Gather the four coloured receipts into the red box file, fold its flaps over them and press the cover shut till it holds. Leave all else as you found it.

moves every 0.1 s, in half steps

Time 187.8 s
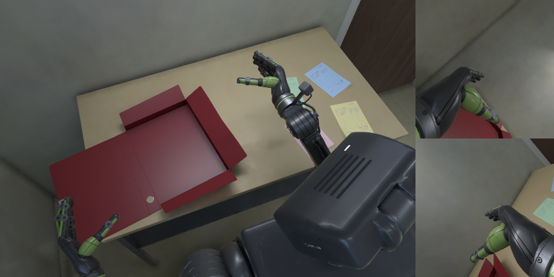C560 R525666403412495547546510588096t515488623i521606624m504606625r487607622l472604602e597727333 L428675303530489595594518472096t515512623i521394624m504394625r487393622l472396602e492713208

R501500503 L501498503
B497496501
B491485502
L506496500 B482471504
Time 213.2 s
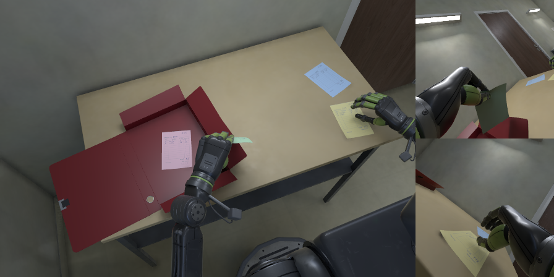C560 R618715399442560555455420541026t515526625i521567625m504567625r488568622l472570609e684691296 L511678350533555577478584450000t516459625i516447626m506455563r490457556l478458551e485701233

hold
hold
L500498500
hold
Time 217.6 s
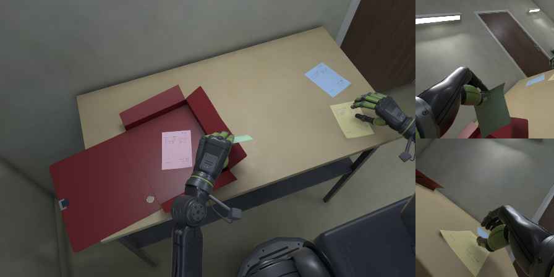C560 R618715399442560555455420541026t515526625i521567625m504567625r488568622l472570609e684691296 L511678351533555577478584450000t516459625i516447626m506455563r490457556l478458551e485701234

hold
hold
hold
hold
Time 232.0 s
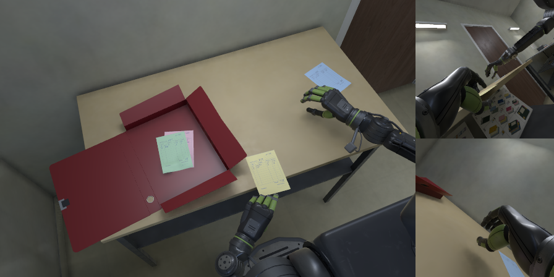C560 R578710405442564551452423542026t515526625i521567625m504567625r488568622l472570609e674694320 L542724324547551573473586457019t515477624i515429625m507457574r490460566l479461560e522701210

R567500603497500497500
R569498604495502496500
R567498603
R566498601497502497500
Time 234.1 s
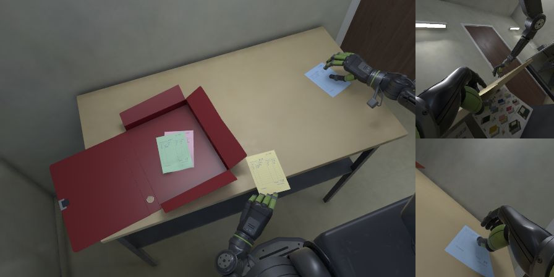C560 R604715443446568549449427545026t515526625i521567625m504567625r488568622l472570609e670681343 L542725326547551573473586457019t515477624i515429625m507457574r490460566l479461560e522701211

L495498541
L494498543t500496500i500504500
L496500533t500496500i500504500
R498498499 L497500518i500504500
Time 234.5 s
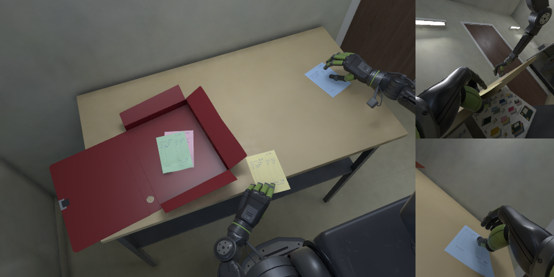C560 R604715443446568549449427545026t515526625i521567625m504567625r488568622l472570609e670681343 L541725334547551572473586457011t515472624i515434625m507457574r490460566l479461560e520706218

L497498507t500496500i500504500
Lt500496500i500504500
L498496499i501504500
Lt500496500i501504500
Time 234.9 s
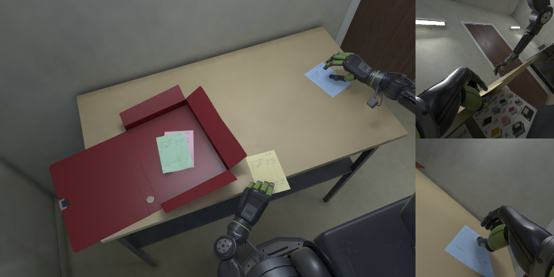C560 R604715443446568549449427545026t515526625i521567625m504567625r488568622l472570609e670681343 L541724334547551572473586457005t515467624i516439625m507457574r490460566l479461560e520706219

Lt500496500i501504500
L499498497t500496500i500504500
L499496497t500496500i500504500
Lt500496500i500504500
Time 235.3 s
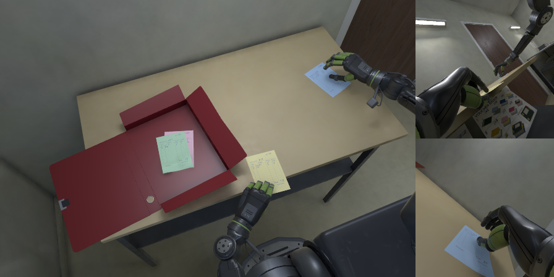C560 R604715443446568549449427545026t515526625i521567625m504567625r488568622l472570609e670681343 L541724334547551573473586457000t516463624i516444625m507457574r490460566l479461560e519706219

L498494499t499496500i500504500
L499488502t499496500i500505500
L498468510t500496500i501505499
L496444520499498502500t500495500i501506499
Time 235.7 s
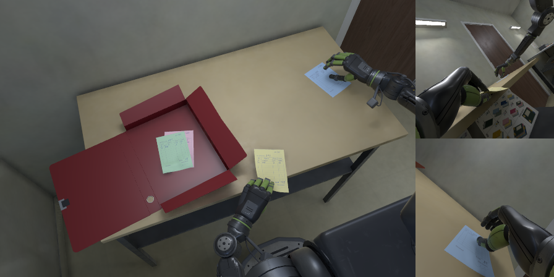C560 R604715443446568549449427545026t515526625i521567625m504567625r488568622l472570609e670681343 L541719336547551572473586457000t515460625i516447626m507457574r490460566l479461560e518706219

L496416533497496503500t500493499i501506498e441498514
L493398540497496501500t501495498i501505498e412496528
L480392541497494501500t501491496i502511496m500500498r500500498l500500498e393490542
L464392537497492501500t502487495i503515495m500500497r500500497l500500497e411490547
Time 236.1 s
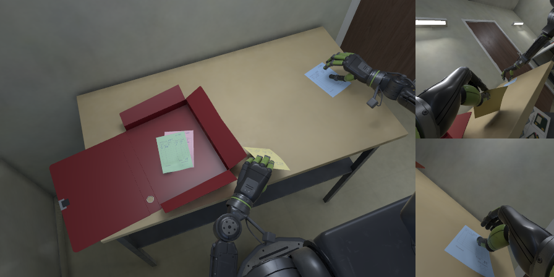C560 R604715443446568549449427545026t515526625i521567625m504567625r488568622l472570609e670681343 L538698344543553573473585454000t515459625i517447626m507457573r490460565l479461559e501705225

L438398532498488499500i502514495m500500497e441494541
L410408527498486499500m500500497r500500497l501500497e459494533
L392424524497484501500m500500497r500500497
L378442526499486502500m500500497l501499498
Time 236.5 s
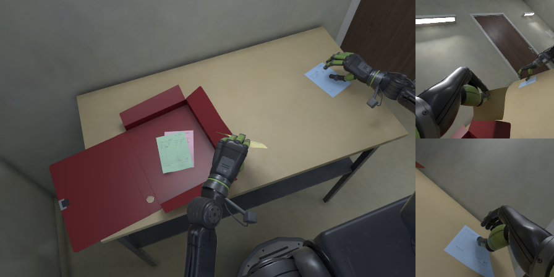C560 R604715443446568549449427545026t515526625i521567625m504567625r488568622l472570609e670681343 L518680350535555576477583450000t515459625i517448626m507457569r491460561l479461555e489703233

L373468534498490499500m500500497r500500497l500500498e450482534
L371490544498496499500m500500497l500500498e464490548
R496506499 L375512552497500501500m500500497r500499497l500500498e472496560
R496514500 L377524557497502503500m500500497l500499498e475494570
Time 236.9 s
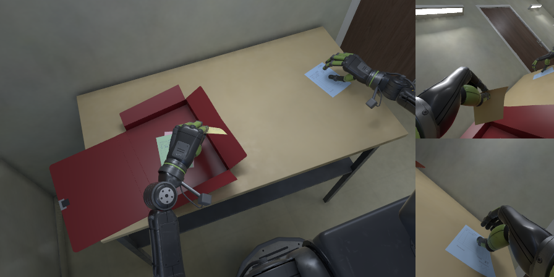C560 R603716443446568549449427545026t515526625i521567625m504567625r488568622l472570609e669681343 L491681361533557575477582448000t515459625i517448626m507456565r491459558l479460553e479700243

R494516500 L384530556497504501500m500499498r499499498e477492577
R496512500500498500500 L392526552497504501500r499499499l500499499
R496508499 L416520538m500499499r499499499l500499499
L443514525499500502500r500499499
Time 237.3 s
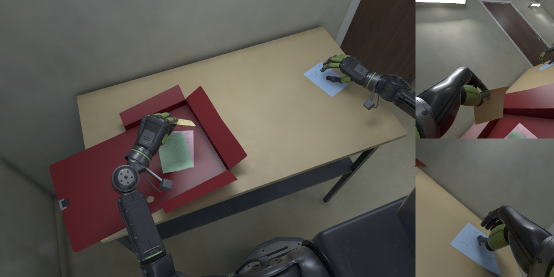C560 R602718444445568548448427545023t515529624i521567625m504567625r488568622l472570609e667682344 L471686372536559573475581447000t515459625i517448626m507455563r490458557l478459551e475697258

L472508513r500499499l500499499
Rt500496500 Lr500499499
Rt500495501
Rt501494501
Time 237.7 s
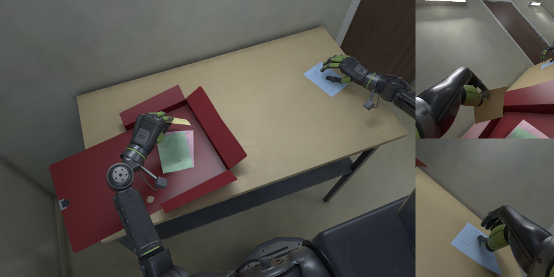C560 R602719443445568548448427545023t515529624i521567625m504567625r488568622l472570609e667682344 L469687373535559573474581447000t515459625i517448626m507455563r490457556l478458551e474696261

hold
Rt501493501
hold
Rt501492501 L503498499
hold
Rt501492501
Rt501491502
hold
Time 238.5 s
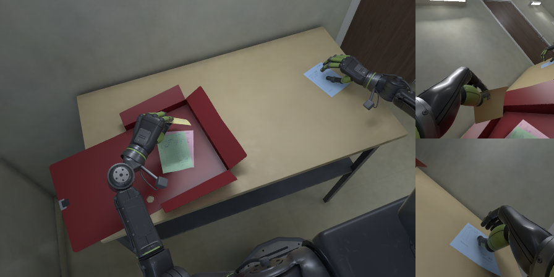C560 R602718444445568548448427544025t515528624i521567625m504567625r488568622l472570609e667682344 L469687373535559573474581447000t515459625i517448626m507455563r490457556l478458551e474696261

R494502487 L501510496
R484500470t500491501 L501532496497500501500
R471500448502500501500t501491501 L501550492
R457500428503500503500 L501560487495500502500
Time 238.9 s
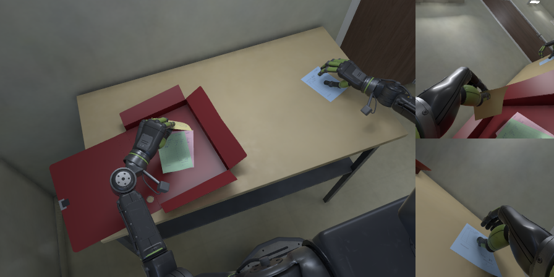C560 R598718436445568549449426544027t515526624i521567625m504567625r488568622l472570609e670684340 L469695372535560572474580446000t515459625i517448626m507455563r490457556l478458551e476698261

R449502411 L502560479495500502500
R443502405501500503500 L500556472492500503500
R440502401503500503500 L500550468492500505500
R440504401503500503500 L500546466490500505500e499500470
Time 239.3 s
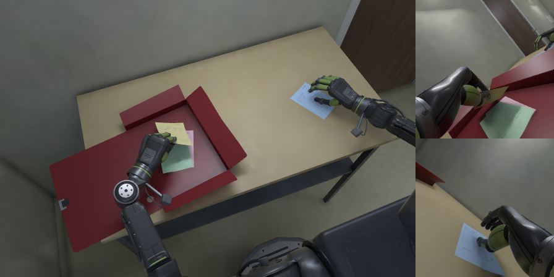C560 R585718417444566550450424543028t515525624i521567625m504567625r488568622l472570609e673690328 L469708366533565568472576441000t515459625i516448626m507455563r490457556l478458551e479700256

R440504401503500503500t502494501 L502544467490500505500e497498469
R440502399502498505500t502495501 L501538470492502505500
R440502399 L501534475492502505500t501490496i502510496m500500501r500500501l500500501
R442502402501500503500 L501530477492500503500t501501499i500499499m500501505r500502503l501501503
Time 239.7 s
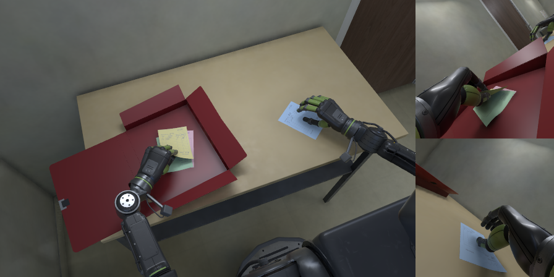C560 R573718396442564551452423541028t515525625i521567625m504567625r488568622l472570609e670699314 L469717360531571564469571436000t515459624i517447626m507455564r490458556l478458551e479700251

R442502402503500503500 L498518473495500502500t500514500i499487500m500499507r500502506l501502507
R440502401503500503500t501496501 L489500463t500518500i498483500m500501509r500502508l500502504
R440502401503500503500 L483476461t500516500i498484500
R442502402 L485452466t500508500i499492500m500501504r500500504l500500502
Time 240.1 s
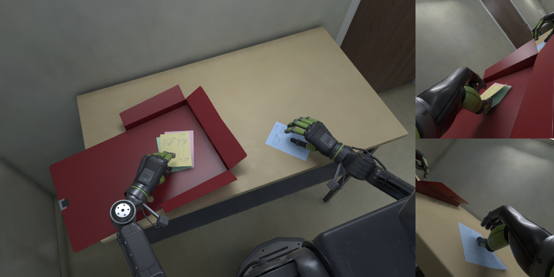C560 R560718375441561553453421539027t515526625i521567625m504567625r488568622l472570609e662707298 L466715352530572563469569435018t515476624i515431625m507457573r490460564l478460556e479699245

R442502402500498504500 L499426474
R443502403502498505500 L525410480503502499500
R446500408 L560424483506504496500l500500501
R449500416501500503500t500496501 L599460483509506493500e529510460
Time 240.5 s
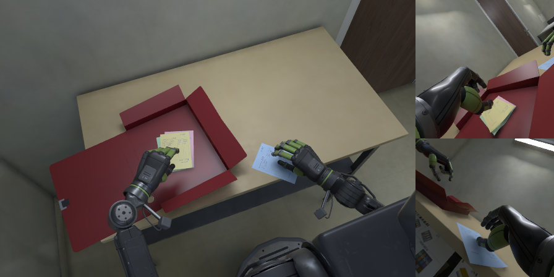C560 R548718356439559553455419538027t515525625i521567625m504567625r488568622l472570609e651710278 L474699347532570564469572438020t515477624i515429626m507456574r490460566l478460558e476696237

R459500430501500503500 L624490484512506492500e552524460
R470502450501500503500t500497500 L632500485514506492500l501500501e565532465
R484494470 L632504485514508492500t500499500e569532471
R494482489 L630504486514508492500
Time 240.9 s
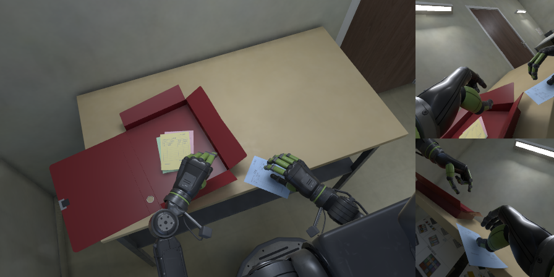C560 R542717346438558554456418537029t515523625i521567625m504567625r488568622l472570609e643708266 L502699343539561569470579447019t515477624i515429626m507456574r490460566l479460559e489701229

R504468506500498500500t501500500 L632504487514508492500l500501501
R515458523500496500500t500503499e546508565 L631504484511506494500
R532458549498492499500 L625514476511506494500
R558470583497488497500 L614528461508506495500
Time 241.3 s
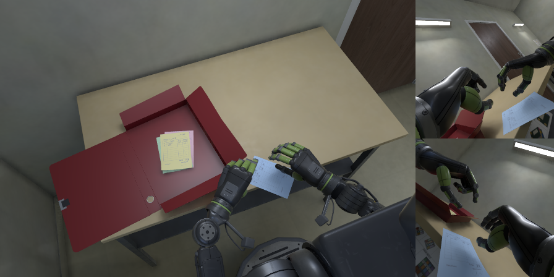C560 R547709353436558551454419536027t515525624i521567625m504567625r488568622l472570609e652709279 L529700338545552573472585456019t515476624i515429626m507456574r490460566l479461560e507706223

R574480606496484494500 L598544446506504496500
R580480615496482494500t500501500 L580558432e584472434
R579480612495482496500 L558570434501502498500e549466440
R576480609498482495500 L539578444e518472460
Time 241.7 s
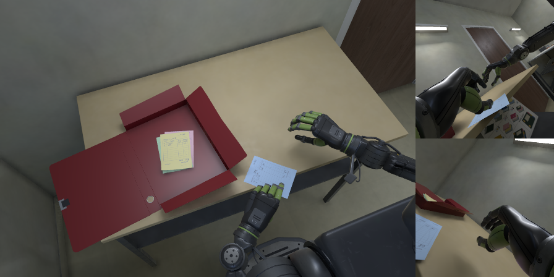C560 R564705376433562540446422532026t515526624i521567625m504567625r488568622l472570609e675696313 L545713325546550573473586458019t515476624i515429626m507456574r490460566l479461560e524701210

R564482594498486495500 L521574463e504486480
R547488568497490497500 L507560483e504500500
R527494541499494497500 L500540496e506506507
R511496517 L498518499e502504505
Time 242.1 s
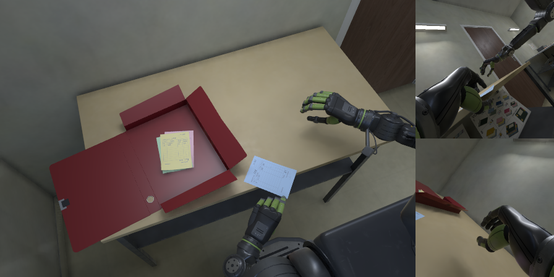C560 R573703389432564535442423529026t515527624i521567625m504567625r488568622l472570609e683682326 L547724322547550573473587458019t515476624i515429626m507456574r490460566l479461560e526700208

L498504499
hold
hold
hold
hold
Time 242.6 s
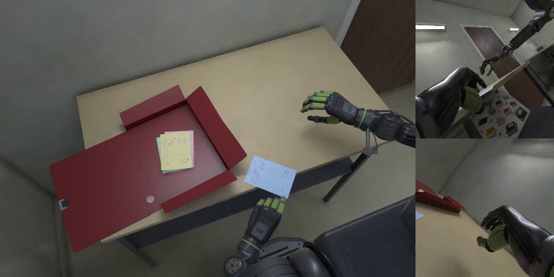C560 R573703389432564535442423529026t515527624i521567625m504567625r488568622l472570609e683681327 L547725322547550573473586458019t515476624i515429626m507456574r490460566l479461560e526700208

R497502501 L497500503
hold
hold
hold
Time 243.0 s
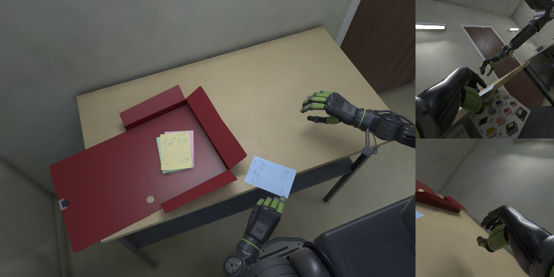C560 R573703389432564535442423529026t515527624i521567625m504567625r488568622l472570609e683681327 L547725322547550573473586458019t515476624i515429626m507456574r490460566l479461560e525700209

L505500521
L513500544t500495500i500506500e486520531
L520500559e483528545
L521502562t500495500i500506500e481528548
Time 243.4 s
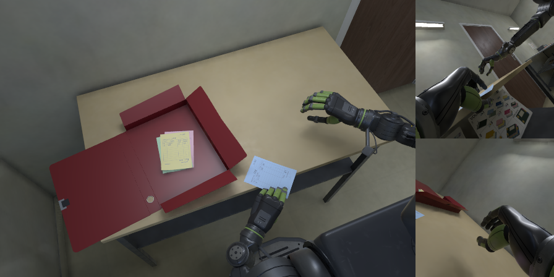C560 R573703389432564535442423529026t515527624i521567625m504567625r488568622l472570609e683681327 L551725332547550573473587458012t515472624i515434626m507456574r490460566l479461560e523704215

L518500548t500496500i501506500e485522539
L509498527t500496500i501506500
L502498511t500496500i501506500
Lt500496500i501506500
